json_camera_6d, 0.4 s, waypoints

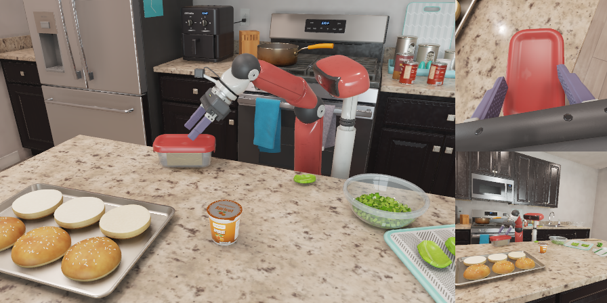R -100 -60 1000, -67 72 18, -21 -41 89, 73. Camera 1369, 0 -91 -41
{"arm": {"position": [-0.100, -0.060, 1.000], "rotation": [-0.716, -0.557, -0.421, -0.207, -0.407, 0.890], "gripper": 0.073}}

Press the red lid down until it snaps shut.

{"arm": {"position": [-0.121, -0.048, 1.005], "rotation": [-0.803, -0.442, -0.399, -0.221, -0.402, 0.889], "gripper": 0.036}}
